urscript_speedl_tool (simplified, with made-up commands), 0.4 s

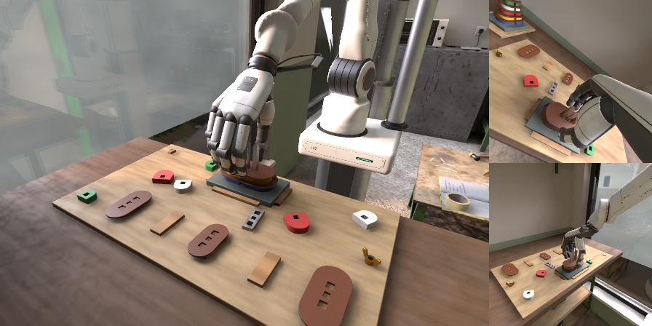R 14 299 573, 0 100 -1, -54 -1 -84, 60, tips 21 25 177, 30 106 178, 6 107 178, -18 107 173, -39 110 155. Base. Camera 380, 1 47 88, 100 -1 0

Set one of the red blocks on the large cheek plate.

speedl(in_tool([0.004, 0.000, -0.024, 0.00, 0.00, 0.02]), a=5)
rq_move(144)
set_thumb([0.000, 0.005, 0.000])
set_index([0.000, 0.000, 0.000])
set_middle([0.000, 0.000, 0.000])
set_ring([0.000, 0.000, 0.000])
set_little([0.000, 0.000, 0.000])
set_base([0.000, 0.000, 0.000])
